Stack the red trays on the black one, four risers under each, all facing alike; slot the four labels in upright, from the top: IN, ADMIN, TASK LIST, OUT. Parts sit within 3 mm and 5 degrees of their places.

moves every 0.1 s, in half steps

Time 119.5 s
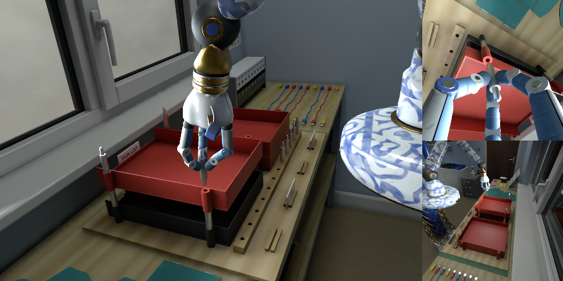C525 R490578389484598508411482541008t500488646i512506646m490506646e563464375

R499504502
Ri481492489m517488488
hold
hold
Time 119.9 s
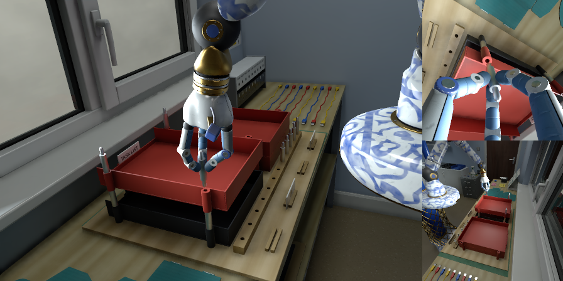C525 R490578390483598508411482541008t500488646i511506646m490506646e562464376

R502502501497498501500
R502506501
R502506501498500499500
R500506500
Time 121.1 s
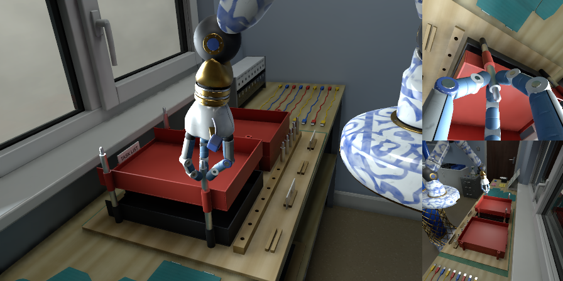C525 R490583390484598506411482541008t500488646i511506646m490505646e559466376

R500508500
R500508500
hold
hold
Rt500511494i484493490m515490490
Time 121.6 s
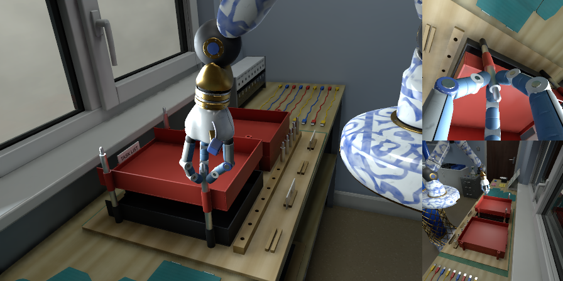C525 R490585390483598506411482541008t500488646i511506646m490506646e559467376

Rt500505498i493497497m506496497
Rt500499500i501500500m499500500
Rt500499500i501501500m499500500
Rt500498500i501501500m499501500
Rt500498500i501501500m499501500
Rt500497500i502501500m498501500
hold
Rm497502500
Rt500499500
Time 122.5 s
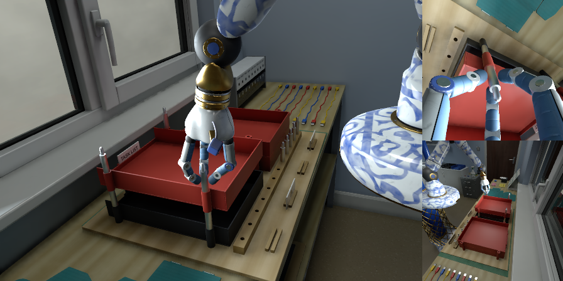C525 R490585390483598506411482541017t500483646i515508646m486508647e559467376

R500498500t500499500i501501500
R500480500t500498500i502501500m498501500
R502454501t500498500
R505430507
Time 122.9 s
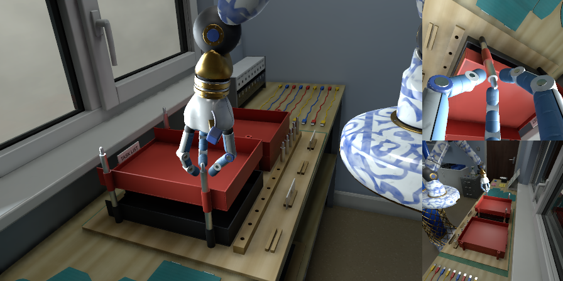C525 R490578390483598506410482541022t500481646i517509646m484509647e561464377

R512416519
R530442545500500500500
R550486574
R559512591502500501500
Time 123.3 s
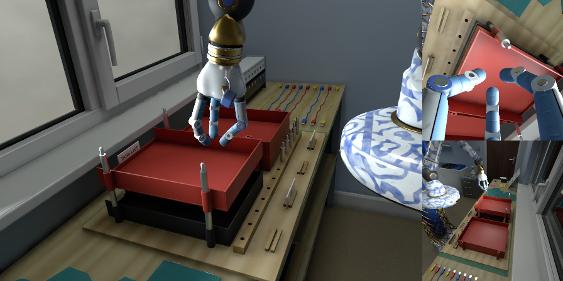C525 R498569401483598506411482541022t500481646i517509646m483509647e570457384

R562518593
R563518591502500501500
R563520591e514486540
R562526590502502501500
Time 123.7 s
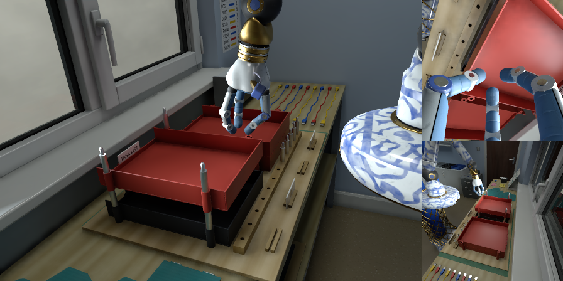C525 R511573421481598506411480541022t500481646i517509646m483509647e574452395

R558532588
R558538588502500501500
R559544586
R558548584502500501500
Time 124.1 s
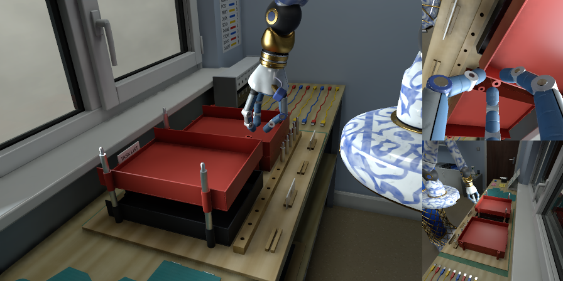C525 R524582439480598507411479541022t500481646i517509646m483509647e572452407

R557552583503500502500
R553550581
R552548575
R553548573
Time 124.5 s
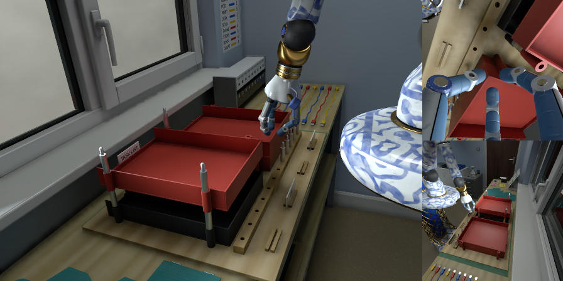C525 R535593456479597508411478540022t500481646i517509646m483509647e571456428

R554550574502500501500
R543550561
R523546536
R508534514
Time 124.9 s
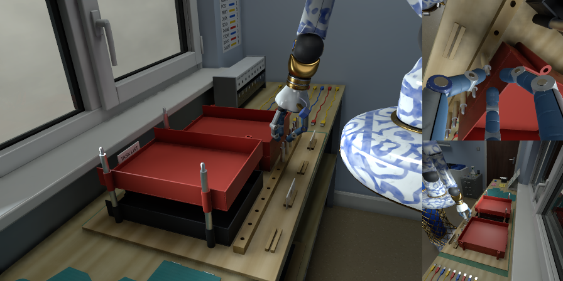C525 R542603466478597509411477540022t500481646i517509646m483509647e579464452

R504514505e517516530
R502502501e513506514
Re505502503
hold
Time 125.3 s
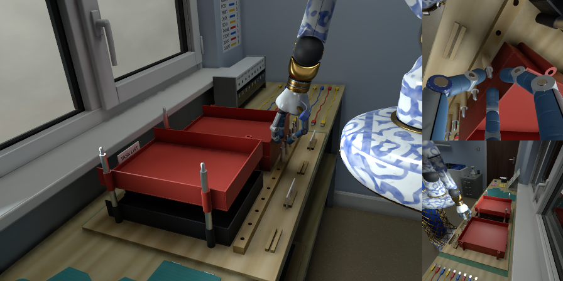C525 R542604466478597509411477540022t500481646i517509646m483509647e581466456

hold
hold
R502522501e502520529
R502542501e506542554
